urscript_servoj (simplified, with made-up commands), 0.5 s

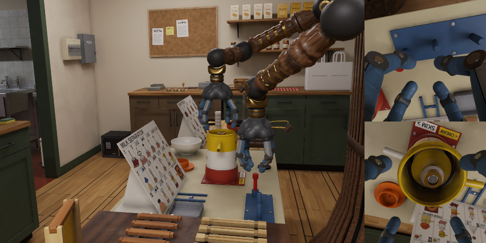R joints 16 65 -94 98 65 -89 21, 568 94 1033, -1 0 -100, 46 89 0, 140, tips 0 -79 179, 80 0 179, 0 80 179, -80 0 179. L joints 80 78 -133 127 52 -65 6, 396 365 932, -1 0 -100, -59 81 0, 46, tips 0 33 179, 33 0 179, 0 -33 179, -33 0 178. Torso joints 554. Base. Camera 382 1612 1337, 22 -96 -19, -98 -22 -3
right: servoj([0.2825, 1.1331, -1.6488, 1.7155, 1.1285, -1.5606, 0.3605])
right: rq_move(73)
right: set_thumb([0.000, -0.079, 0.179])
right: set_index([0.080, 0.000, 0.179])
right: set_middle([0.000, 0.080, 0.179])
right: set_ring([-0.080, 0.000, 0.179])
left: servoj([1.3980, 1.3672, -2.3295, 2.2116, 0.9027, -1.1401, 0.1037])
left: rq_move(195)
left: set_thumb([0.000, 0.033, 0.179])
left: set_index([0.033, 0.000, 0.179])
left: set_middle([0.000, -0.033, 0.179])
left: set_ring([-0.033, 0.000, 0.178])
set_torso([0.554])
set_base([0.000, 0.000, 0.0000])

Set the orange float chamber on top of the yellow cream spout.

right: servoj([0.3211, 1.1715, -1.5959, 1.5131, 1.1652, -1.5246, 0.2883])
right: rq_move(122)
right: set_thumb([0.000, -0.061, 0.179])
right: set_index([0.058, 0.000, 0.179])
right: set_middle([0.000, 0.058, 0.179])
right: set_ring([-0.058, 0.000, 0.179])
left: servoj([1.3989, 1.3672, -2.3302, 2.2116, 0.9021, -1.1393, 0.1031])
left: set_thumb([0.000, 0.033, 0.178])
left: set_ring([-0.032, -0.001, 0.179])
set_base([0.000, 0.000, -0.0001])
